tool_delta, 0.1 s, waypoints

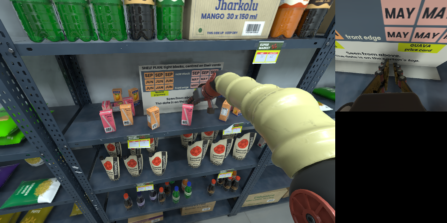R 135 359 652, -21 70 68, 96 1 29, 14. Base. Head -10 32. Camera 396, 0 53 85, 100 0 0

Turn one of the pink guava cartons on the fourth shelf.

R505501504500500500501 B499500500 E500501
